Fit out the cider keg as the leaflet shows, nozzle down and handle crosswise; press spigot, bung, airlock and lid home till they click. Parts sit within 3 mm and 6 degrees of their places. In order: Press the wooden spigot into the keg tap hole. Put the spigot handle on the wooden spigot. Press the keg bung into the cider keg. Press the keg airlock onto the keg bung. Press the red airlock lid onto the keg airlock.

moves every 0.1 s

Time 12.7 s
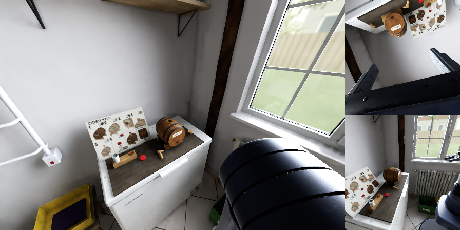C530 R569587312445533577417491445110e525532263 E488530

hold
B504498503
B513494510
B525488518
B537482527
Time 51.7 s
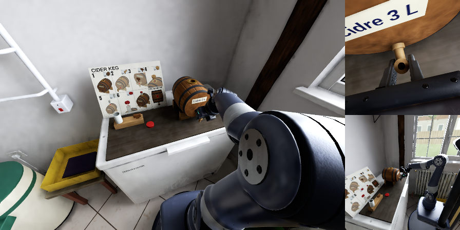C542 R535611367483586548594500533025e530527262 E490542

hold
R500500498500500501521
hold
hold
hold
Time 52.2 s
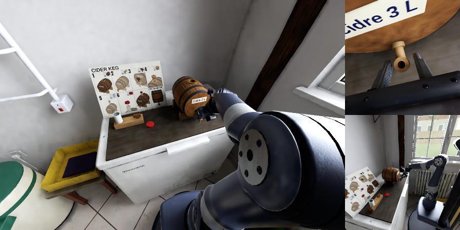C542 R535611367483586548594501533046e530527262 E490542

hold
hold
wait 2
R502490497
R502480493
R499474490
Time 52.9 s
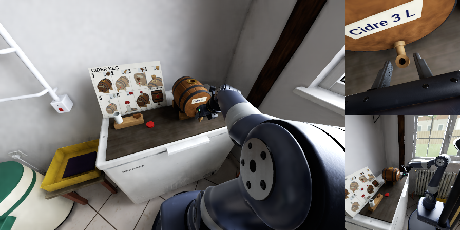C542 R535605365483586548595501533046e529527259 E490542

R493474489
R477479487
R460485485
R451491486499500499500
R448494489499500499518
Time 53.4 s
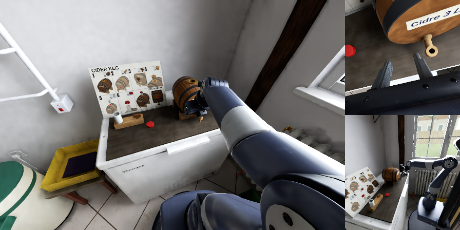C542 R517596358484587547595500532046e530529247 E490542

R447497493
R446497496
R446498498
R445498500
R446497504
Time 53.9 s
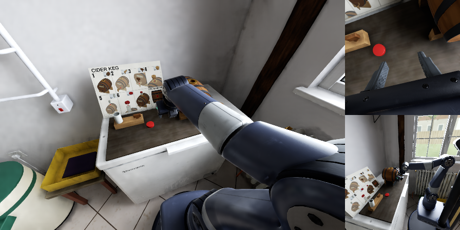C542 R488594356484587547595500532064e535528253 E490542

R446498507499500501500
R447499509
R447501512
R449504515500499500500
R452507517
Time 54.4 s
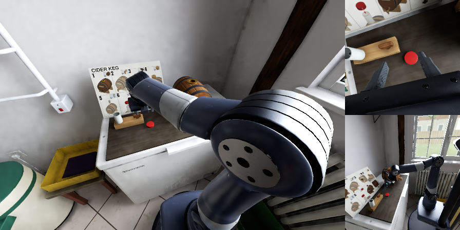C542 R459595362485587546595499533064e525527271 E490542

R462511516
R471514514
R481514511
R488512507
R495506503
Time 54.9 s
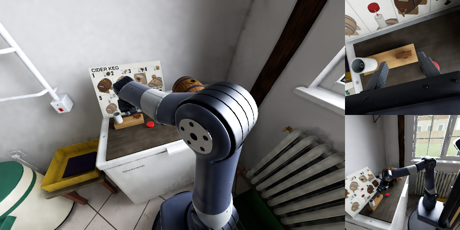C542 R446602368484587546594500533064e513530281 E490542

hold
hold
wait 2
R502499500
R502498500
hold
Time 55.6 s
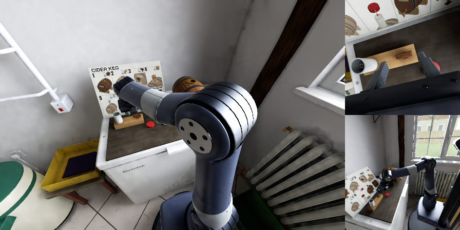C542 R447602368484587546594500533064e513530282 E490542

hold
hold
R500507504499500500494
R500514509
R500519511
R500518509
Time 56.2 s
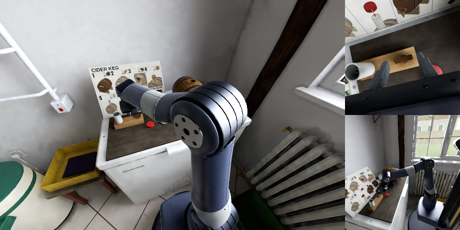C542 R446607371484588546594500533058e511531285 E490542

R500516506
R500512504
R500507502
R501502500
hold
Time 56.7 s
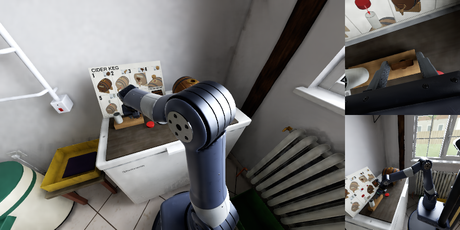C542 R446613373484588546594500533058e509533287 E490542

R501499499500500500460
R501499499500500500460
R501499500500500500460
R501499500500500500460
R501500500500500500490
